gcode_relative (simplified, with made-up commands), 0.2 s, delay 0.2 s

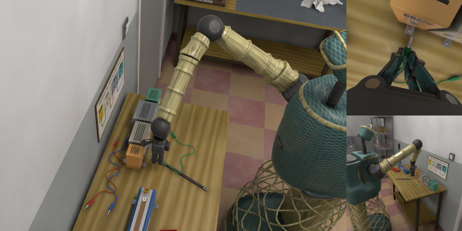R 737 -79 61, 0 0 -100, -31 -95 0, 13. Camera 930 1011 1518, -15 -68 -72, -99 13 8

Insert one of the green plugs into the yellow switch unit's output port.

G91 G1 X8.8 Y-1.5 Z-0.3 A0.0 B0.0 C0.0 S0.0
